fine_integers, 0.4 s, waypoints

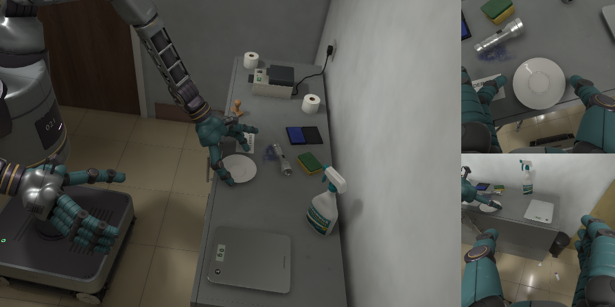R 572 -381 256, 89 19 -42, 26 -96 11, 202, tips 0 -119 232, 37 116 235, 0 116 235, -37 116 235. L 874 62 50, 62 -11 -77, -18 -98 0, 163, tips 0 97 232, 37 -164 207, 0 -94 234, -37 -164 207. Camera 950 -973 1157, -7 69 -72, 98 17 7
57162,-38141,25615,-25729,-4266,-16621,20170,0,-11901,23208,3685,11633,23473,0,11633,23473,-3685,11633,23473,87354,6219,4963,28941,-2572,10306,16282,0,9681,23221,3685,-16428,20666,0,-9431,23436,-3685,-16428,20666

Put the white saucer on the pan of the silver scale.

57158,-38077,25616,-25723,-4289,-16634,20170,0,-11900,23209,3685,11633,23473,0,11633,23473,-3685,11633,23473,87323,6226,4112,28959,-2566,10330,16058,0,9618,23215,3685,-16430,20674,0,-9357,23482,-3685,-16430,20674
